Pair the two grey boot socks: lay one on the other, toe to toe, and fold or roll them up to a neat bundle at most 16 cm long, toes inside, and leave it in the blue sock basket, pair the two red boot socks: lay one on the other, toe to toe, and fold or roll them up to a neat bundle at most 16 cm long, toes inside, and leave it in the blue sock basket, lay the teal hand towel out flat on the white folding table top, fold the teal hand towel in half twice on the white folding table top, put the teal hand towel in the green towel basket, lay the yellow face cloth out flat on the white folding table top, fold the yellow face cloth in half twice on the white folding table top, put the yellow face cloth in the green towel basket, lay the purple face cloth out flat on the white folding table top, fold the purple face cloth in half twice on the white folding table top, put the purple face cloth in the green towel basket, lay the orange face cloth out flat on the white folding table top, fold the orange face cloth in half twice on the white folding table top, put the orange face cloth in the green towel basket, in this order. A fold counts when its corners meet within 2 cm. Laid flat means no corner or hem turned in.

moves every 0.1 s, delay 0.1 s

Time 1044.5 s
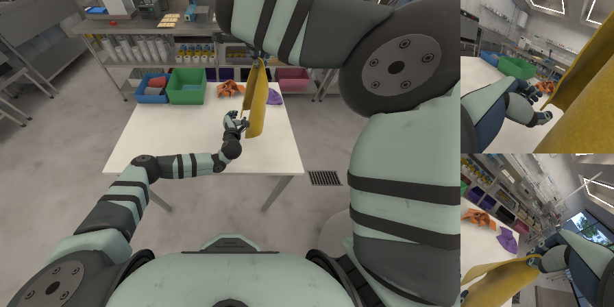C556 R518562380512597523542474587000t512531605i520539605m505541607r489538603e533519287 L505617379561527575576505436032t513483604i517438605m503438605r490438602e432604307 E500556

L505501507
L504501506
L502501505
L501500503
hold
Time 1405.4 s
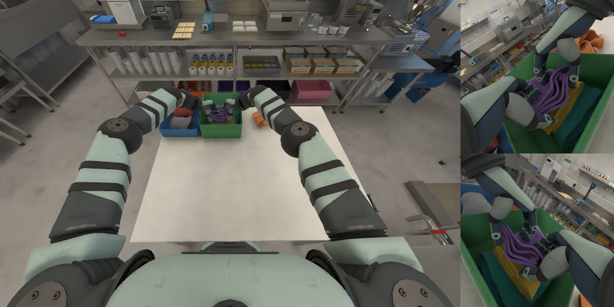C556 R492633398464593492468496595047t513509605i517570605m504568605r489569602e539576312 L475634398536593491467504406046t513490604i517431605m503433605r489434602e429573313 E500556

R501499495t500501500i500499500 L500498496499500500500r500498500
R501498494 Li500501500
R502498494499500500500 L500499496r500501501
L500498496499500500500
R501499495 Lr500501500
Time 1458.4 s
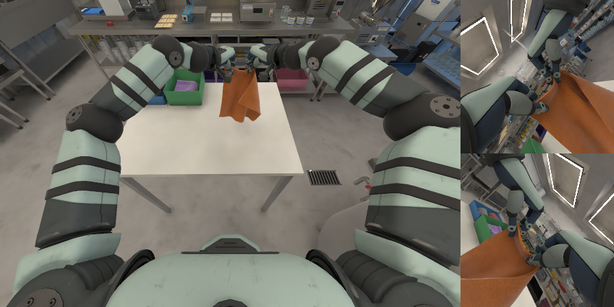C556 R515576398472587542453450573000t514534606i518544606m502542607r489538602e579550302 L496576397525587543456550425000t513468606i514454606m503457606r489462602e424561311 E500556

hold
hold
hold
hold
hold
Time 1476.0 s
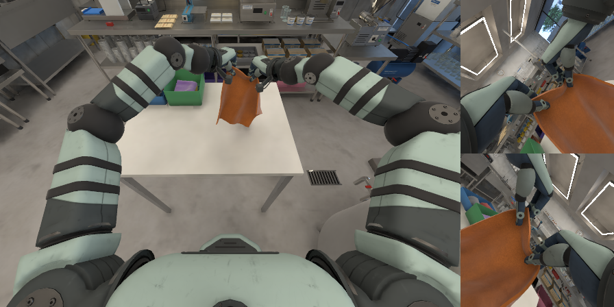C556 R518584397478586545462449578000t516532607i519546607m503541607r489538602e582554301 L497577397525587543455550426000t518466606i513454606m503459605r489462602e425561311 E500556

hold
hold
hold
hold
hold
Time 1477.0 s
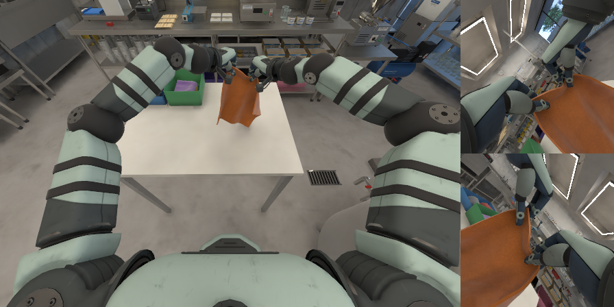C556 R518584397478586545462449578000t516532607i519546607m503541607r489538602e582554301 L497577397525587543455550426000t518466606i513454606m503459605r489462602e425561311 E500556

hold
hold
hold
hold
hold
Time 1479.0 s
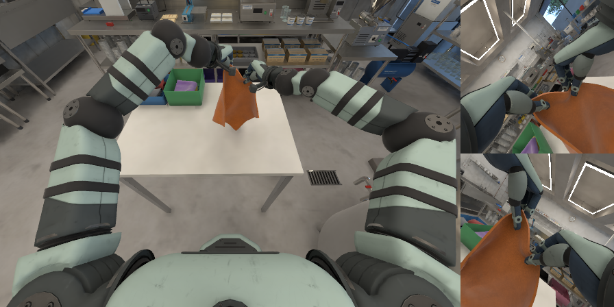C556 R512584394457578545489446583000t516532607i519545606m503541607r489538602e586560301 L494574395520591537467542415000t518466606i513454606m503459605r489462602e427556311 E500556

R492500492498504514500 L495495495496493500500
R492500493498504513500e501514502 L495495495496493500500
R492500493497505513500 L494495494496493501500
R492500493496505513500 L494495494496494501500
R492500493497505513500 L494495495497494501500
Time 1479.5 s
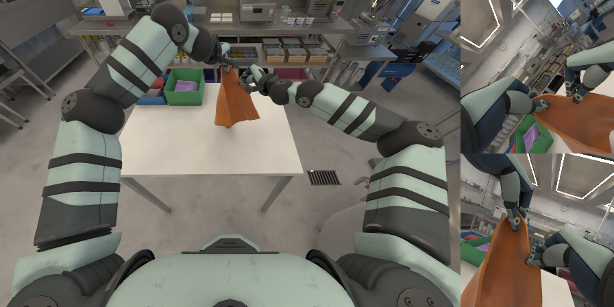C556 R508585390442568546509449586000t515532607i519545606m503540607r489538602e587565301 L491572392515593532478535409000t518466606i513454606m503459605r489462602e431552310 E500556

R491500492497504513500 L494495495498493501500
R492500492496504513500 L495496495498493501500
R492500493496505513500 L495495494498493501500
R492500493496505513500 L495496494498493502500
R491500493495505512500 L495496495498493502500
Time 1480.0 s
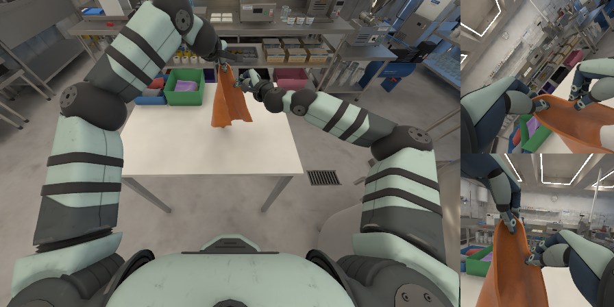C556 R503585387432555548528460587000t515532607i519545606m503541607r489538602e587569302 L489571390510595529488531406000t518466606i513454606m503459605r489462602e434548309 E500556

R491500493495505512500 L495495495498493502500
R491499493495505512500 L494496494498493501500
R491499493495505513500 L495496494499494501500
R491499493495505513500e493511504 L495496495499494501500e509491496
R492500493495505512500e493512504 L495496495499493502500e510490494
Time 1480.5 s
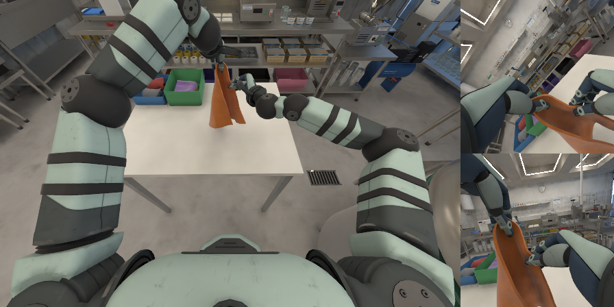C556 R499584385425543550544476586000t515532607i519545606m503541607r489538602e584573303 L486569388504596527499527404000t518466606i513454606m503459605r489462602e439545308 E500556

R492500492494505512500 L495496494500493502500e510492496
R492500493494505512500 L495496494500494502500e508493497
R492499494495504510500 L495496495500494501500e508494497
R492499494496504509500 L495497495500495501500e508494497
R495500495497503506500 L497498496500497501500e506496497
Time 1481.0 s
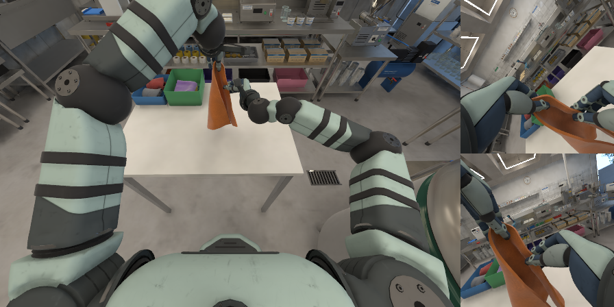C556 R495584382421531554555495584000t514532607i519544606m503541607r489538602e581577305 L484567386498596526510526404000t518466606i513454606m503459605r489462602e442540306 E500556

R497500496498502504500 L498498497500498500500e505496498
hold
hold
L499499498500500500500
hold
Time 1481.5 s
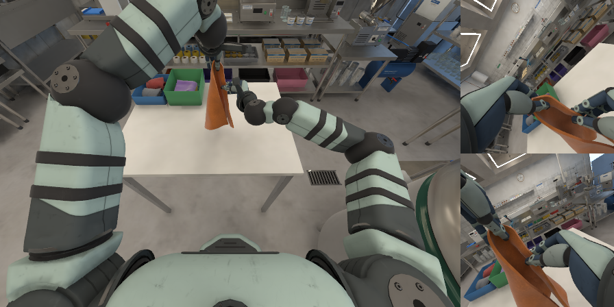C556 R493583381421527555558501582000t514532607i519544606m503541607r489538602e579579306 L483567386497596526513526404000t518466606i513454606m503459605r489462602e444538305 E500556

hold
R499499499
hold
hold
hold
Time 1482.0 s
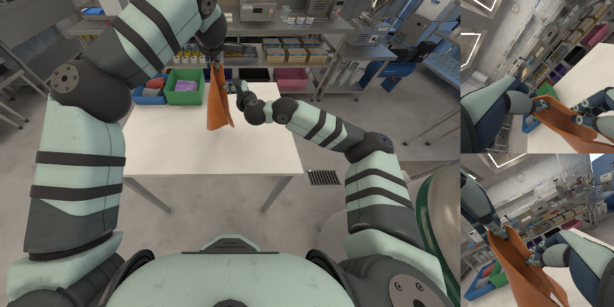C556 R493583381421527555558501582000t514532607i519544606m503541607r489538602e579579306 L483567385497596526513526404000t518466606i513454606m503459605r489462602e444538305 E500556

hold
hold
hold
hold
hold
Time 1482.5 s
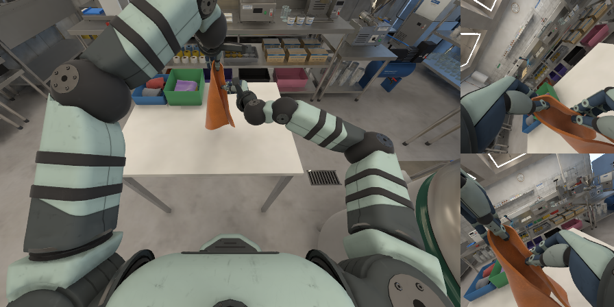C556 R493583381421527555558501582000t514532607i519544606m503541607r489538602e579579306 L483567385497596526513526404000t518466606i513454606m503459605r489462602e444538305 E500556

hold
hold
hold
hold
hold
hold
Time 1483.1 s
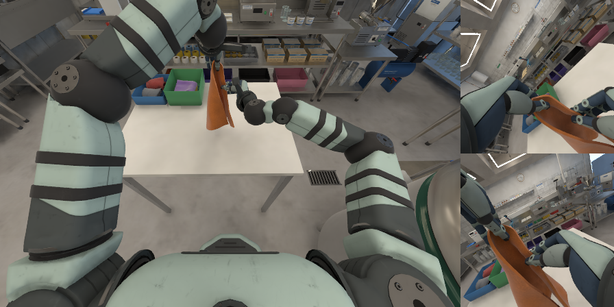C556 R493583381421527555558501582000t514532607i519544606m503541607r489538602e579579306 L483567385497596526513526404000t518466606i513454606m503459605r489462602e444538305 E500556

hold
hold
hold
hold
hold
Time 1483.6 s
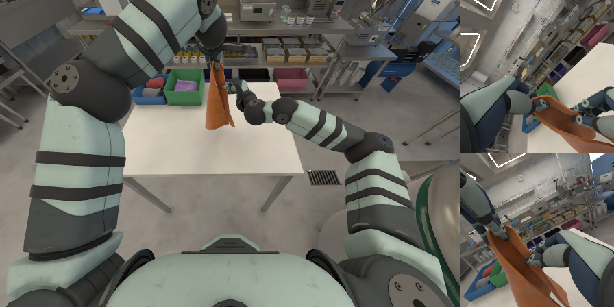C556 R493583381421527555558501582000t514532607i519544606m503541607r489538602e579579306 L483567385497596526513526404000t518466606i513454606m503459605r489462602e444538305 E500556

Rt498509497i499495498m500497498r500501500
R499500499t498503499i499501500m500504499r500507501
R498500499501500500500t498495499i499509500m500512500r500511500
R498500499t499491498i499511500m500515499r500516500
R498499499501501500500t499490497i499514499
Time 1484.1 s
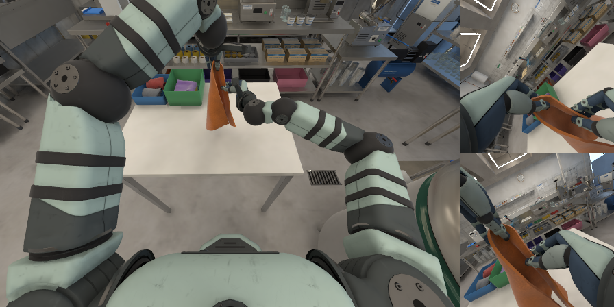C556 R493584381421527555558500582005t513530606i518548607m503548606r489546603e579579306 L483567385497596526513526404000t518466606i513454606m503459605r489462602e444538305 E500556

Rt500493499i500508499r500508500
Rr500504500
Rt500499500i500499500
Ri500499500
R499499499
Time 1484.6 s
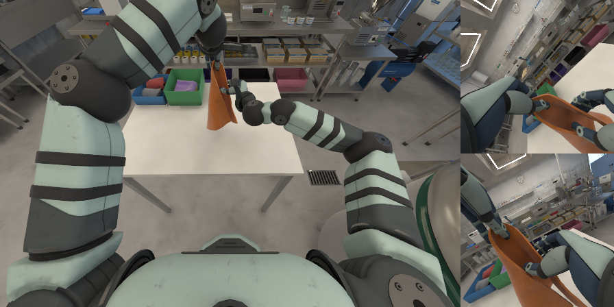C556 R492583381422526556558500581022t513522604i518557606m503556605r489557602e579579306 L483566385497596526513526404000t518466606i513454606m503459605r489462602e444538305 E500556

hold
hold
R500499499
hold
hold
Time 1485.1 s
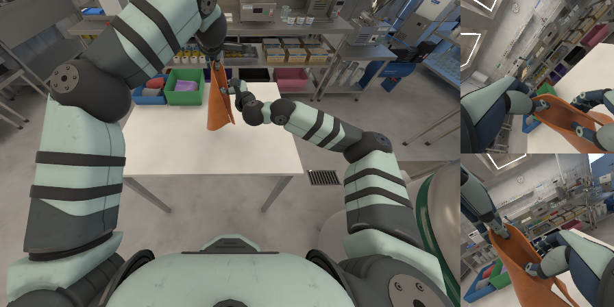C556 R492583381422526556558500581022t513522604i518556605m503556605r489557602e578579306 L483567385497596526513526404000t518466606i513454606m503459605r489462602e444538305 E500556

hold
hold
hold
hold
hold
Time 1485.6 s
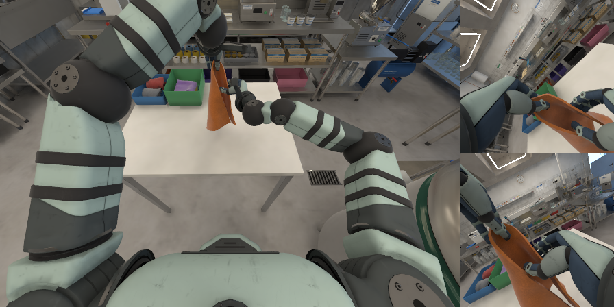C556 R492583381422526556558500581022t513522604i518556605m503556605r489557602e579579306 L483567385497596526513526404000t518466606i513454606m503459605r489462602e444538305 E500556

hold
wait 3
R500500498i500499500r500498500
R501502498t500501500m501499500r500495500
R503504496500501501500r500494500
R505506495i500499500r500495500
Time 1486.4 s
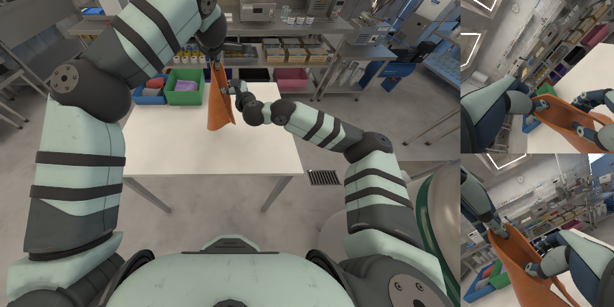C556 R493584381422526556558500581022t513522604i518556605m503556605r489555602e579579306 L483567385497596526513526404000t518466606i513454606m503459605r489462602e444538305 E500556

R505508495500502500500t500501500
R504508495t499500500r500503500
Rt500501500r500505500
hold
R500499499
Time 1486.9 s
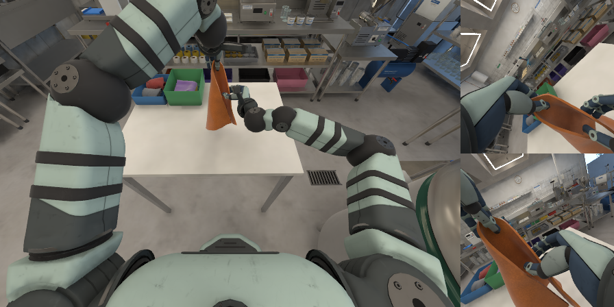C556 R495588380423526558560500580020t512523604i518555605m504555605r489553602e581580305 L483566385497596526513526404000t518466606i513454606m503459605r489462602e444538305 E500556

hold
hold
hold
hold
hold
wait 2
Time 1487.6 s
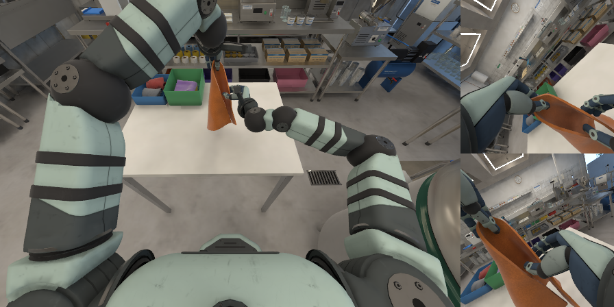C556 R495588380423526558560500580019t513523604i518555605m504555605r489556603e581580305 L483567385497596526513526404000t518466606i513454606m503459605r489462602e444538305 E500556

hold
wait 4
R499500498
R500502498
R501505497500501500500
R502508496500502500500
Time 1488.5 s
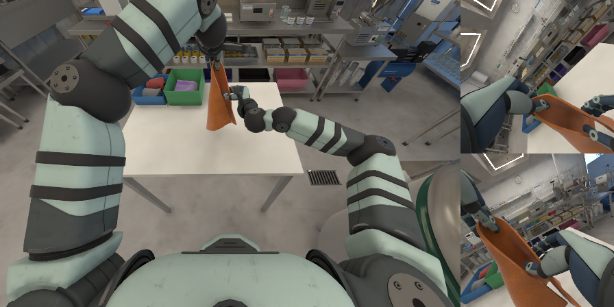C556 R495588379423526558560500580019t513523604i518555605m504555605r489556603e581580305 L483567385497596526513526404000t518466606i513454606m503459605r489462602e444538305 E500556

R502511495500502500500
R502512495500502500500
R502512495500503500500
R502512495
R502512495501502500500
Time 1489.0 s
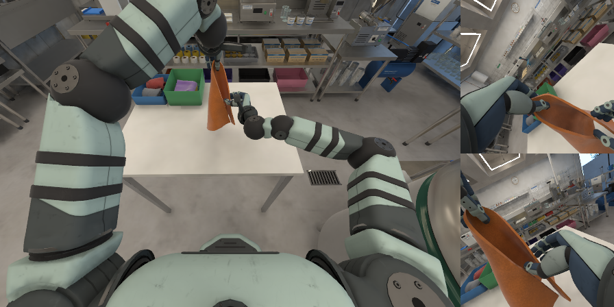C556 R496594378425526561563501577019t513523604i518555605m504555605r489556603e582582304 L483567385497596526513526404000t518466606i513454606m503459605r489462602e444538305 E500556

R502511495501502500500
R502512495500503500500
R503512495
R502512495500502499500
R503512496500503500500
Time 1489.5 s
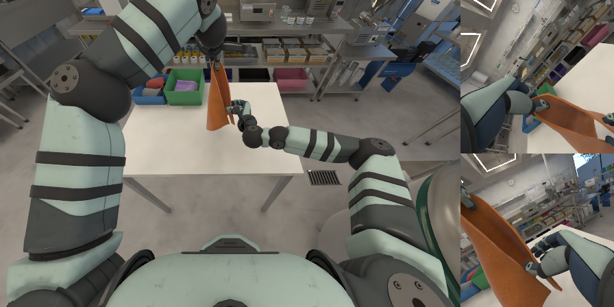C556 R498601376428526564566500575019t513523604i518555605m504555605r489556603e582582304 L483567385497596526513526404000t518466606i513454606m503459605r489462602e444538305 E500556

R502512495500502500500
R502512495501502500500
R502512495501502500500
R503512495500502500500
R503511495500502500500
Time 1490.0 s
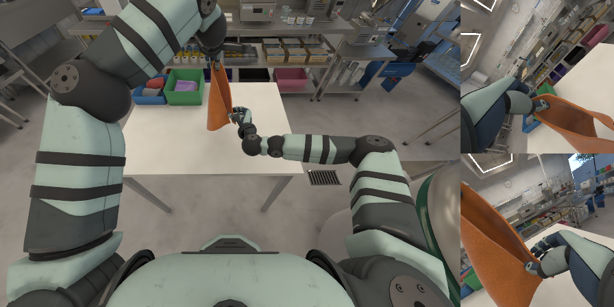C556 R499607374430525567569500572019t513523604i518555605m504555605r489556603e581580305 L483567385497596526513526404000t518466606i513454606m503459605r489462602e444538305 E500556

R502509496500502500500
R501506497
R501504498
R500501498
hold
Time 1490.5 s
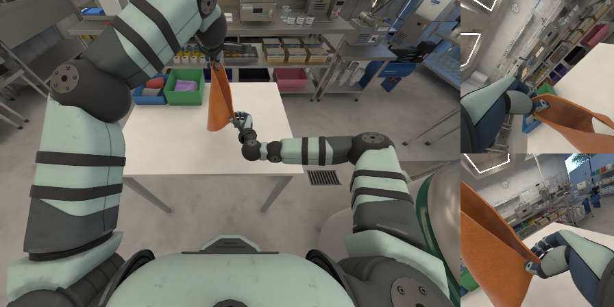C556 R501612373432526569571500570019t513523604i518555605m504555605r489556603e580579306 L483567385497596526513526404000t518466606i513454606m503459605r489462602e444538305 E500556

hold
hold
hold
hold
hold
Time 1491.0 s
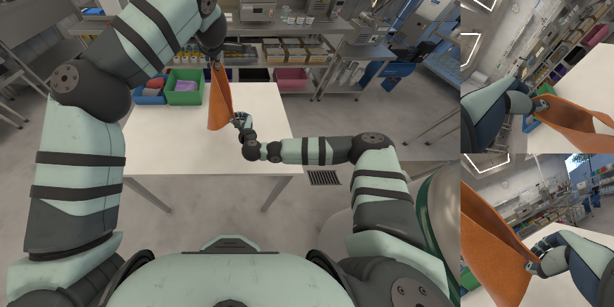C556 R500612373432526569571500570019t513523604i518555605m504555605r489556603e580579306 L483567385497596526513526404000t518466606i513454606m503459605r489462602e444538305 E500556

hold
hold
hold
hold
hold
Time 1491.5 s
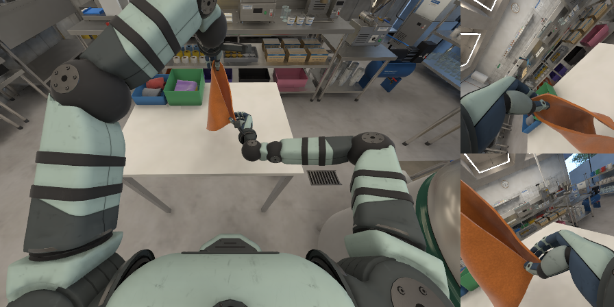C556 R500612373432526569571500570019t513523604i518555605m504555605r489556603e580579306 L483567385497596526513526404000t518466606i513454606m503459605r489462602e444538305 E500556

hold
hold
hold
hold
hold
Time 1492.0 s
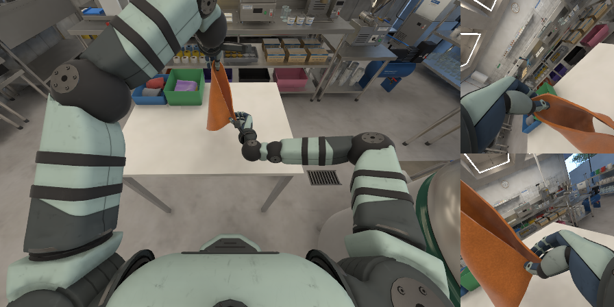C556 R501612373432526569571500570019t513523604i518555605m504555605r489556603e580579306 L483567385497596526513526404000t518466606i513454606m503459605r489462602e444538305 E500556

hold
hold
hold
hold
hold
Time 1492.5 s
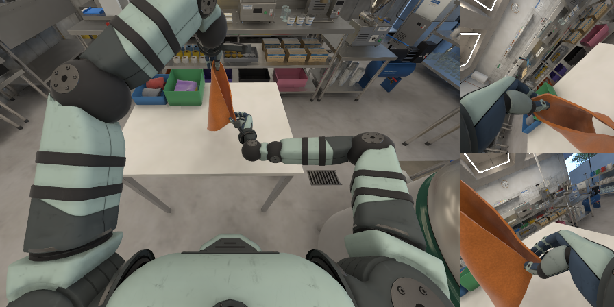C556 R501612373432526569571500570019t513523604i518555605m504555605r489556603e580579306 L483567385497596526513526404000t518466606i513454606m503459605r489462602e444538305 E500556

hold
R501499500
R503499501
R504499501500501499500
R504499501
R503500502
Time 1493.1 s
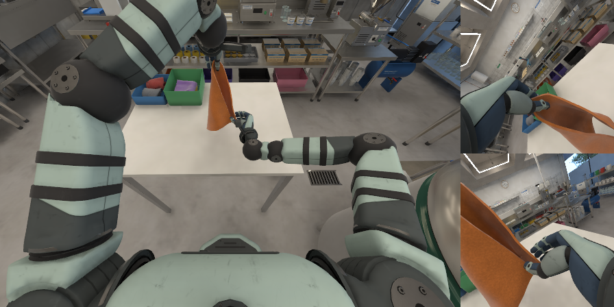C556 R502612373433526569572500570019t513523604i518555605m504555605r489556603e581579305 L483567385497596526513526404000t518466606i513454606m503459605r489462602e444538305 E500556

R502500502
R502500502
R501499502
R501499502
R501500502
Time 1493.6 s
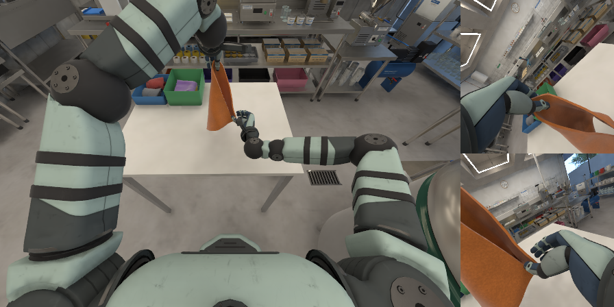C556 R503612375433526569572500570019t513523604i518555605m504555605r489556603e581579305 L483567385497596526513526404000t518466606i513454606m503459605r489462602e444538305 E500556

R501500501
hold
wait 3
R498499499t500503500i500496500m500496500r500495500
R497500499t500504500i500495500m500495500r500494500
R496500500500500501500t500504500i500494500m500495500r500494500
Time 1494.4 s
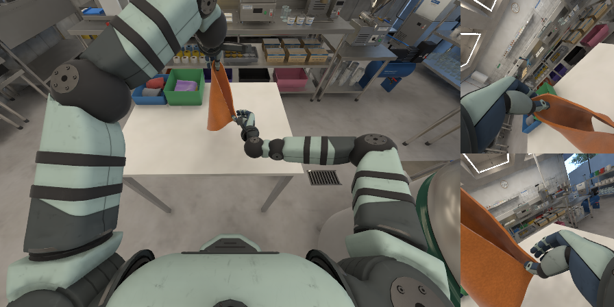C556 R503612376433526569572500570016t513525604i518553606m504554605r489554603e581579305 L483566385497596526513526404000t518466606i513454606m503459605r489462602e444538305 E500556

R496500500t500504500i500494500m500495500r500494499
Rt500504500i500494500m500495500r500494500
Ri500494500m500495500r500494500
Rt500504500i500494499m500495499r500495500
Rt500504501i500494499m500495500r500494500
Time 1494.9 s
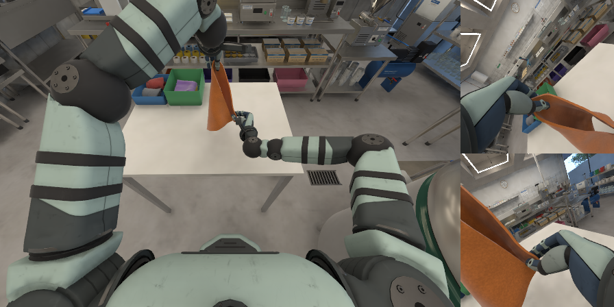C556 R502612376433526569572500570003t513530604i518545606m504546606r489544603e580580305 L483567385497596526513526404000t518466606i513454606m503459605r489462602e444538305 E500556

Rt500505500i500494498m500495500r500494500
Rt500506499m500495500
Rt500508499m500494499
Rt500511497m500497498
Rt501518494i498492497m500495497
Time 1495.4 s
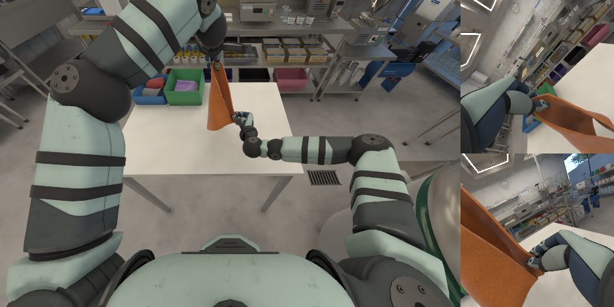C556 R502612376433526569572500570000t513530606i518542605m504542607r489538603e580580305 L483567385497596526513526404000t518466606i513454606m503459605r489462602e444538305 E500556

Rt502524491i498488495m500493496
hold
hold
hold
hold
hold
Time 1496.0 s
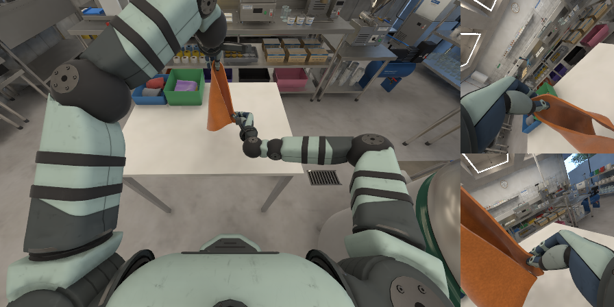C556 R502612376433526569572500570000t512532606i518542606m502542606r489538603e580580305 L483567385497596526513526404000t518466606i513454606m503459605r489462602e444538305 E500556

hold
hold
hold
hold
hold
